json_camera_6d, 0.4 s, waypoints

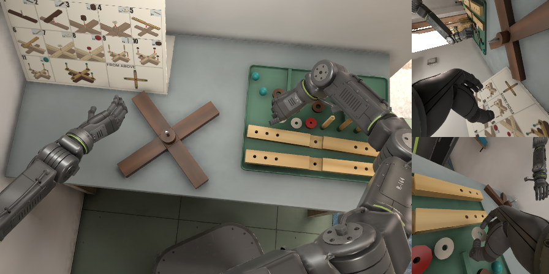R 209 -55 1138, -9 20 98, -85 49 -18, 14, tips 14 21 90, 15 57 92, 5 37 54, -8 34 49, -18 34 45. L -246 -72 1004, -14 -70 70, -99 15 -5, 49, tips 13 -8 104, 18 -70 106, 3 -70 105, -10 -71 102, -23 -73 91. Base. Camera 1130, 0 -25 -97
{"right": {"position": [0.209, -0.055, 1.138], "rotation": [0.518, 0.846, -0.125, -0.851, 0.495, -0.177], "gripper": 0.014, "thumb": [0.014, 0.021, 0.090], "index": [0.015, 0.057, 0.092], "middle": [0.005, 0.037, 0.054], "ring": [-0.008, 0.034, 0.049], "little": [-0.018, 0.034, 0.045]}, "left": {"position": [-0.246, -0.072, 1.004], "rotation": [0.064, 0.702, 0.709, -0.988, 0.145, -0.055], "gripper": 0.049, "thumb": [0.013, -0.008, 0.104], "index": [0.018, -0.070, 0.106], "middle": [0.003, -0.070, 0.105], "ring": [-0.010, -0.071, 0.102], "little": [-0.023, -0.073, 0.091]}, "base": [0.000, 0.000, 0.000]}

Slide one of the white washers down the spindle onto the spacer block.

{"right": {"position": [0.034, -0.038, 1.088], "rotation": [0.097, 0.952, -0.291, -0.991, 0.063, -0.122], "gripper": 0.000, "thumb": [0.014, 0.022, 0.090], "index": [0.015, 0.053, 0.090], "middle": [0.005, 0.037, 0.055], "ring": [-0.009, 0.034, 0.049], "little": [-0.018, 0.034, 0.045]}, "left": {"position": [-0.247, -0.072, 1.004], "rotation": [0.066, 0.702, 0.709, -0.988, 0.146, -0.053], "gripper": 0.049, "thumb": [0.013, -0.008, 0.104], "index": [0.018, -0.071, 0.106], "middle": [0.003, -0.070, 0.105], "ring": [-0.010, -0.071, 0.102], "little": [-0.023, -0.073, 0.091]}, "base": [0.000, 0.000, 0.000]}
